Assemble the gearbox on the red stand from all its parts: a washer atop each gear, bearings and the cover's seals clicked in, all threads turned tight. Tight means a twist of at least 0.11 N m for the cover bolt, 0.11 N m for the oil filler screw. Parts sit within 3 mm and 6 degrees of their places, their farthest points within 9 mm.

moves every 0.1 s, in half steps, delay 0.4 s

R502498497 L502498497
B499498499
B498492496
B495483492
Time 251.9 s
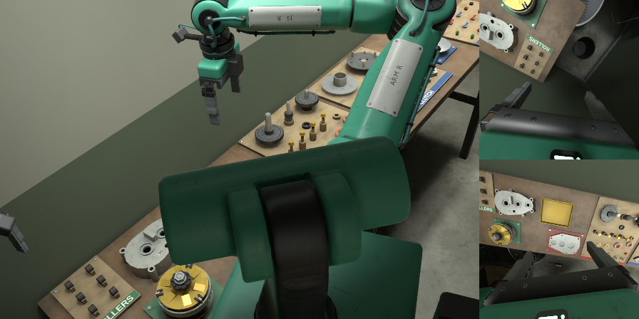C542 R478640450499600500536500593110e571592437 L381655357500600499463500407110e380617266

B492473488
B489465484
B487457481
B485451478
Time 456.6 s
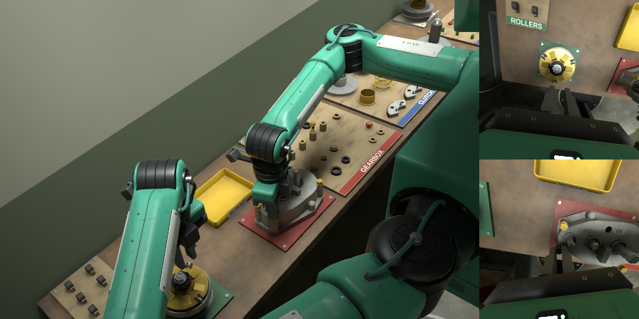C542 R498699421500600500546500589012e553639497 L456677376500600500567500574019e458629283

R503498499500624500500
R503498499500622500500
R503498499500622500500
R503498499500622500500
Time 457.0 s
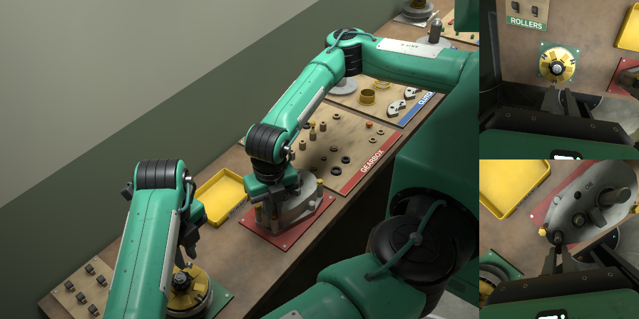C542 R498699421500600500597500523012e553642497 L456677376500600500567500574019e458629283

R503498499500622500500
R503498499501622498500
R503498499501622498500
R503498499500622500500
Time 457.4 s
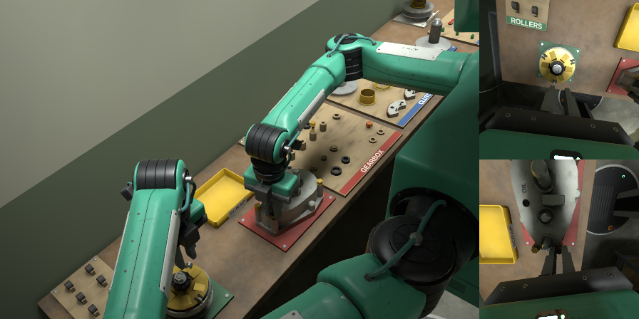C542 R498699421500600500580500440012e553645497 L456677376500600500567500574019e458629283

R503498499502622501500
R503498499503622499500
R503498499500622500500e503528495
R503498499500622500500
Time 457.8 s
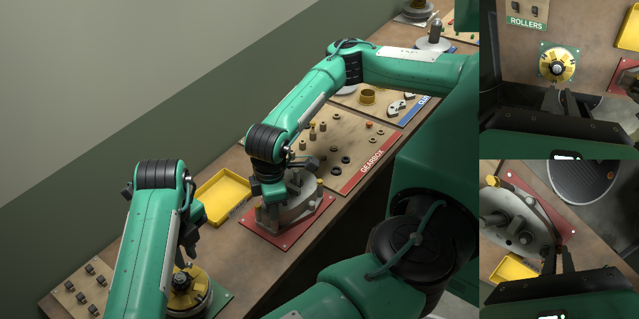C542 R498699421500600500505500400012e553648497 L456677376500600500567500574019e458629283

R503498499500622500500
R503498499500622500500
R503498499500604500500
R503498499500560500500
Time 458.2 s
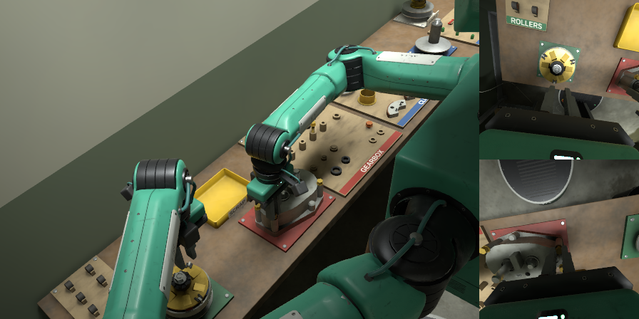C542 R498699421500600500427500432012e554652496 L456677376500600500567500574019e458629283

hold
hold
R503498499500500500510
R503498499500500500507
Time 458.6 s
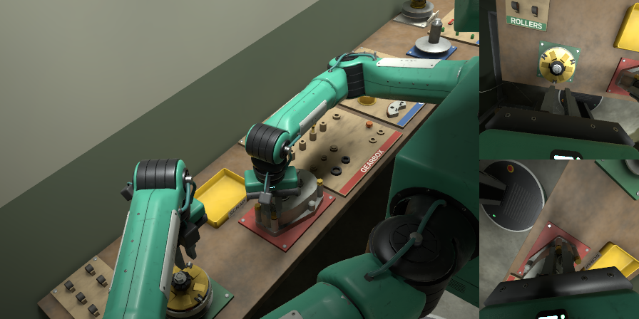C542 R498699421500600500400500502012e555657495 L456677376500600500567500574019e458629283

R503498499500498500500
R503498499500460500500
R503500499500414500500
R502498501500386500500
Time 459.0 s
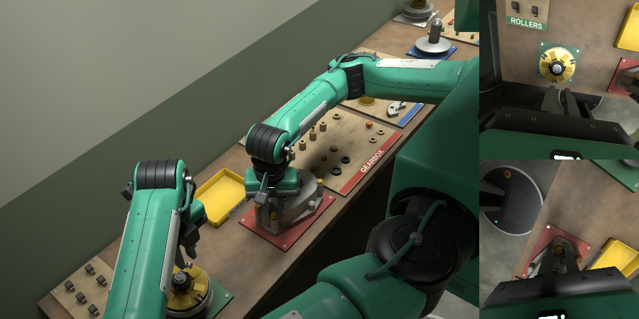C542 R498699421500600500400500506021e555658495 L456677376500600500567500574019e458629283

R502498501500380500500
R503498502499378502500
R504498501499378502500
R504498501500378500500
